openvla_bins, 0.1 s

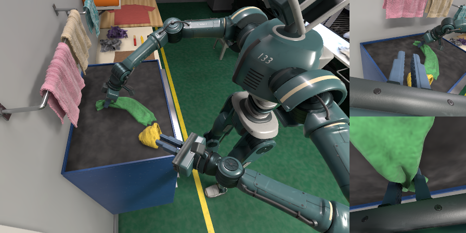R -341 -66 877, -53 59 60, 18 77 -61, 20. L -39 73 535, -85 -32 42, 52 -66 54, 13. Base. Camera 1639, 4 -62 -79

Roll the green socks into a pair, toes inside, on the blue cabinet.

128 128 128 128 128 128 37 128 128 128 128 128 128 29 128 128 128
